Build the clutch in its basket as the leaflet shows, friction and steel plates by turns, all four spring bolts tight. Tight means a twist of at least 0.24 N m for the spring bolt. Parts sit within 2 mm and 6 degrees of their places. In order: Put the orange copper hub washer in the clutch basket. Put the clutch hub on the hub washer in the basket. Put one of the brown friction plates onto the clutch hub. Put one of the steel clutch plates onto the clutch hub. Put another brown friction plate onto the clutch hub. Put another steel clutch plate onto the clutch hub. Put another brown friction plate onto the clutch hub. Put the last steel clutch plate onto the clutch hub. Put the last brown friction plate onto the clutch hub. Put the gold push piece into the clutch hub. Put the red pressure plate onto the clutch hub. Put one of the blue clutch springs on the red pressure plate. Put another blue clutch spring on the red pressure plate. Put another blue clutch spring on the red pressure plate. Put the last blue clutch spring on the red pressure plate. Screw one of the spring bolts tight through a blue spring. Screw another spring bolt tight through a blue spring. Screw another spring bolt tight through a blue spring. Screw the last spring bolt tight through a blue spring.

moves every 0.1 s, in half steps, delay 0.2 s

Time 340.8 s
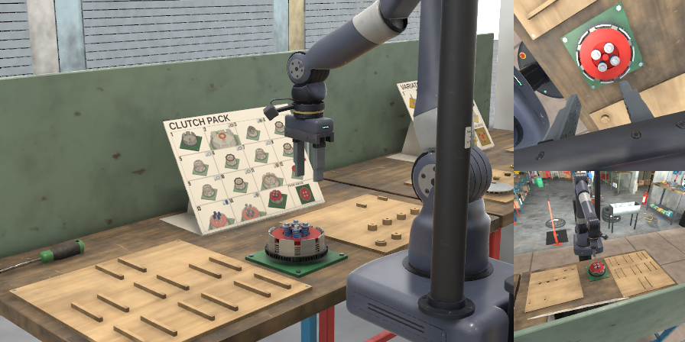C513 R524595629500600501444500583049e576489580

R477574524500480500500
R483574517501482502500
R491558510501486502500
R499540503501490502500
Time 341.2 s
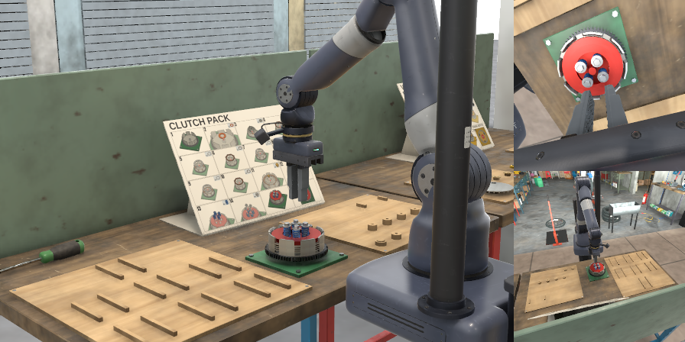C513 R518611635500600500433500574015e563494593

R502520499
R502504499500498500500
hold
hold
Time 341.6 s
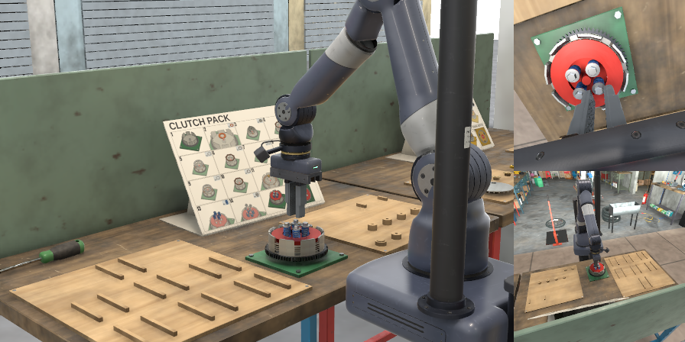C513 R518617635500600501429499571015e559496595

R502504499
R502510499
R502516499
R502518499
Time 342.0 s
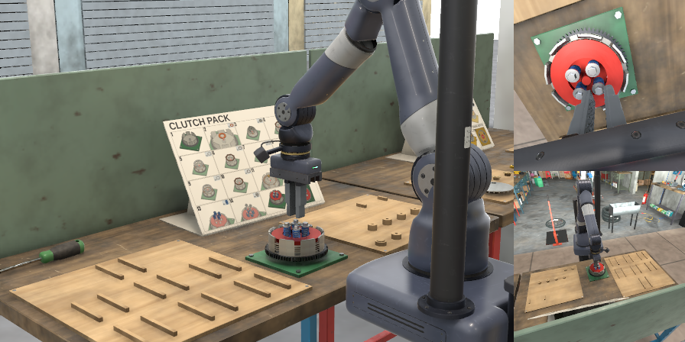C513 R518617635500600501429500570015e559496596

R502516499
R500512500
hold
R502506499500500500484
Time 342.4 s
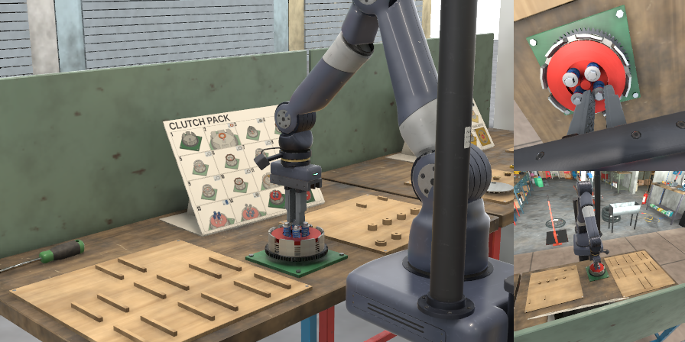C513 R518620635500600501429499571015e557497597

hold
hold
hold
R500512500500502500500
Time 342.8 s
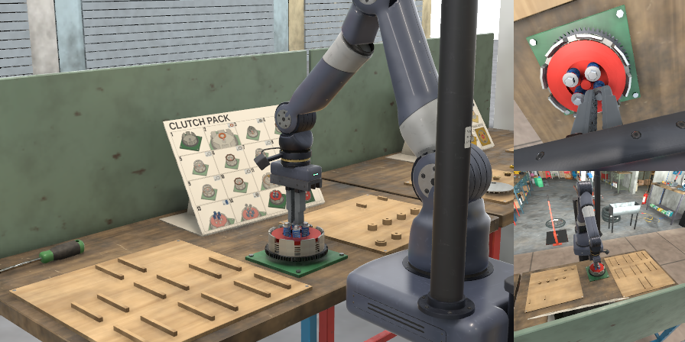C513 R518620635500600501429499571009e557497598

R500520500500504500500
R500524500500508500500
R502524499500514500500
R502526499500520500500
R502528499500524500500
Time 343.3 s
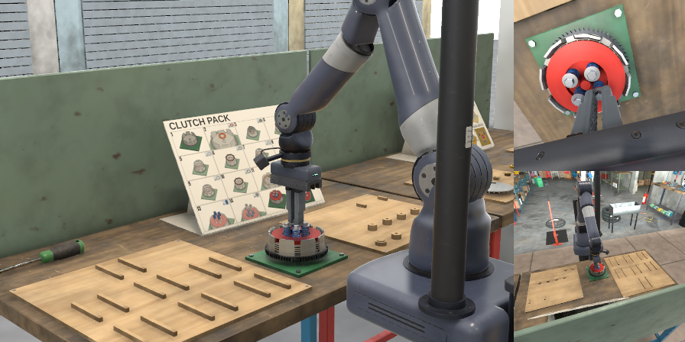C513 R518620635500600501431499573009e557497598

R502530499500526500500
R500530500500526500500
R499528498500520500500
R499526498500512500500
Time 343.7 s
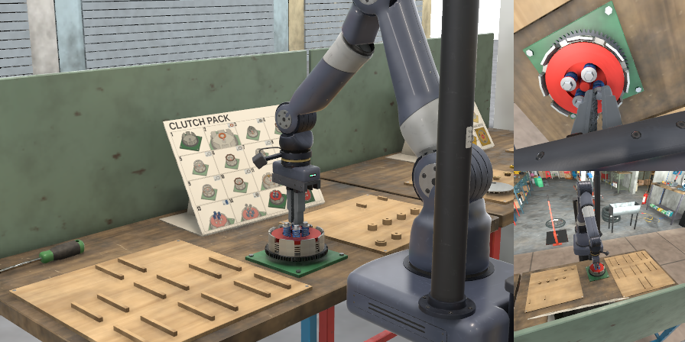C513 R518620635500600501443499582009e557497598

hold
hold
hold
R499512498
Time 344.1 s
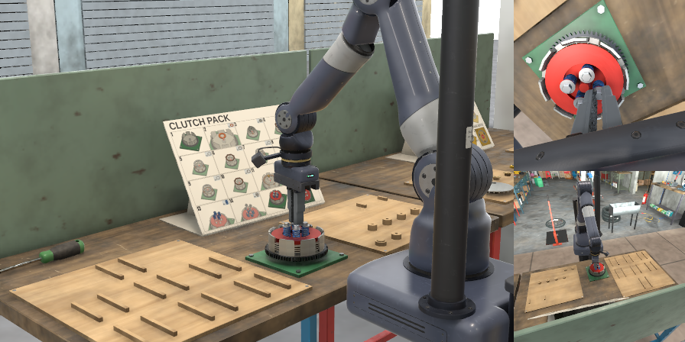C513 R518621635500600501450499587010e557497598

R499502498498502501510
R499500498498502501506
hold
R500500500500500500500
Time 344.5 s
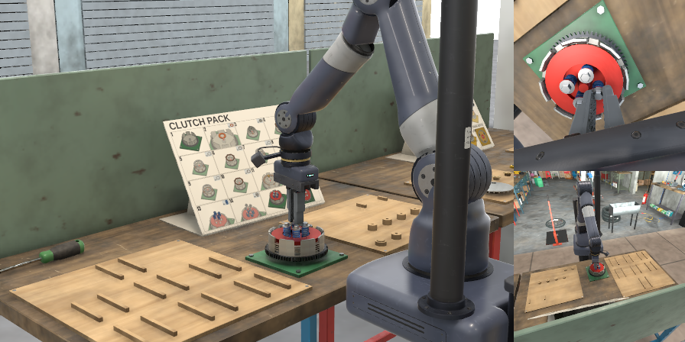C513 R518620635500600501450499587016e557497597

hold
hold
R502480499
R504458499500500500540
R509434495501500502540
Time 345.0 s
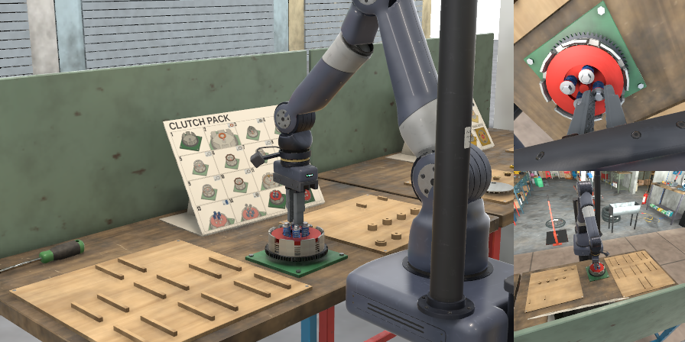C513 R517620635500600501450500587016e557497598

R515418488500500500539
R524412478
R529420474
R527440477
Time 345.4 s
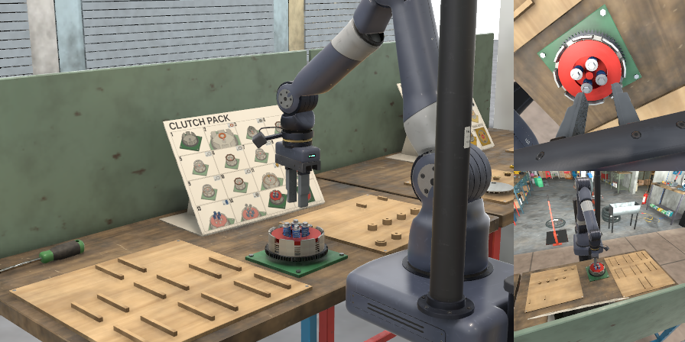C513 R519607634500600501451499587039e565493590

R523462481
R513482489
hold
hold
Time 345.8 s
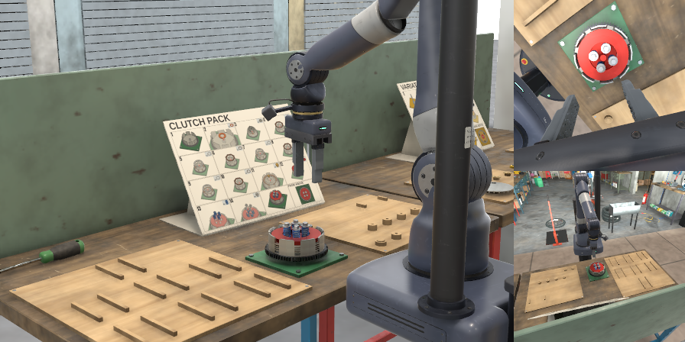C513 R524594629500600501451499587060e576489579

hold
hold
hold
hold
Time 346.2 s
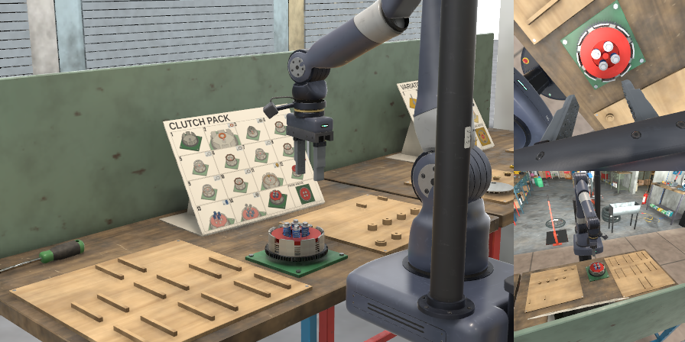C513 R525593628500600501451499587060e577489579

hold
hold
hold
hold
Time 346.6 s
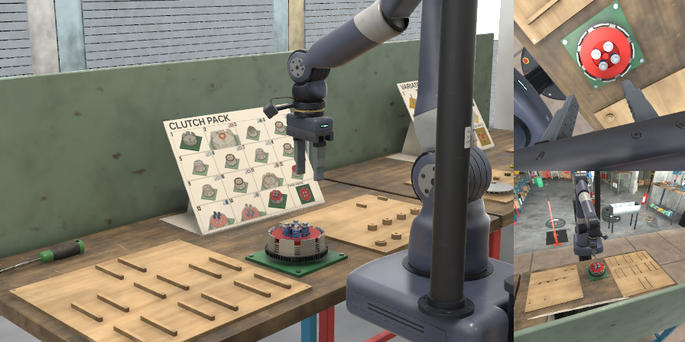C513 R525593628500600501451500587060e577489579

hold
hold
hold
hold
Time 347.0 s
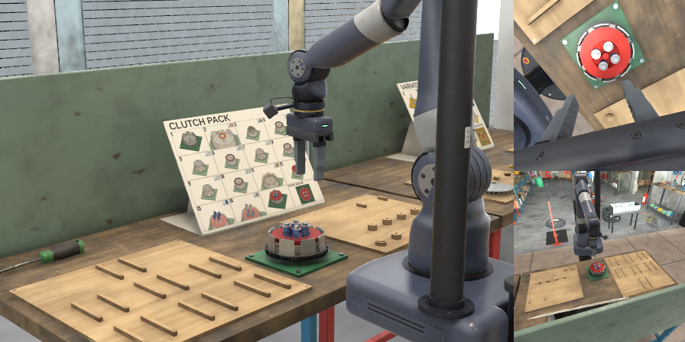C513 R525593628500600501451500587060e577489579

done
